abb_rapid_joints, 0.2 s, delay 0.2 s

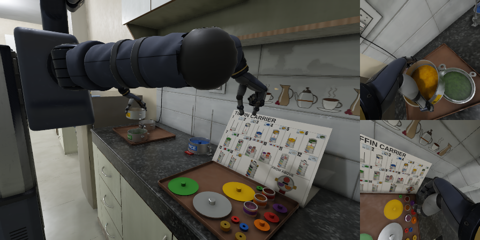R joints 96 71 -84 107 62 -85 65, 548 -406 318, 0 0 -100, 87 -50 0, 17, tips 16 24 125, 15 69 126, 6 43 74, -10 40 66, -21 39 59. L joints 51 84 -61 113 61 -48 36, 509 408 181, 4 0 -100, -100 3 -4, 96, tips 16 23 117, 22 -117 118, 4 -116 120, -12 -113 118, -28 -107 100. Torso joints 798. Base. Camera -25 -742 426, 61 76 -23, 78 -62 4
T_ROB_R: MoveAbsJ [96.2,71.4,-84.2,107.2,61.7,-84.8,64.7], vmax, fine, tool0;
T_ROB_R: g_MoveTo 16.7;
T_ROB_R: Set_thumb [15.5,24.4,124.6];
T_ROB_R: Set_index [15.1,69.0,125.7];
T_ROB_R: Set_middle [6.2,43.2,74.0];
T_ROB_R: Set_ring [-9.9,39.9,65.8];
T_ROB_R: Set_little [-21.5,38.8,59.5];
T_ROB_L: MoveAbsJ [51.4,84.3,-61.2,112.8,60.5,-48.2,36.1], vmax, fine, tool0;
T_ROB_L: g_MoveTo 96.0;
T_ROB_L: Set_thumb [15.9,23.2,117.1];
T_ROB_L: Set_index [22.2,-116.6,118.2];
T_ROB_L: Set_middle [4.0,-115.9,120.1];
T_ROB_L: Set_ring [-12.3,-113.3,117.9];
T_ROB_L: Set_little [-27.7,-106.9,100.3];
Set_torso [798.1];
Set_base [0.0,0.0,0.0];

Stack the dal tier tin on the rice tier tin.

T_ROB_R: MoveAbsJ [96.2,71.5,-84.2,107.3,61.8,-84.8,64.7], vmax, fine, tool0;
T_ROB_R: g_MoveTo 17.1;
T_ROB_R: Set_thumb [15.5,24.0,124.7];
T_ROB_R: Set_index [14.9,68.6,125.7];
T_ROB_R: Set_middle [6.1,43.3,74.2];
T_ROB_R: Set_ring [-10.0,39.9,65.4];
T_ROB_R: Set_little [-21.2,38.8,59.5];
T_ROB_L: MoveAbsJ [63.0,71.4,-62.5,117.6,55.5,-66.5,46.8], vmax, fine, tool0;
T_ROB_L: Set_thumb [11.9,10.6,121.1];
T_ROB_L: Set_index [19.7,-92.6,125.2];
T_ROB_L: Set_middle [4.6,-103.5,122.5];
T_ROB_L: Set_ring [-10.3,-103.4,120.8];
T_ROB_L: Set_little [-27.6,-106.8,100.4];
Set_base [-0.1,0.0,0.0];
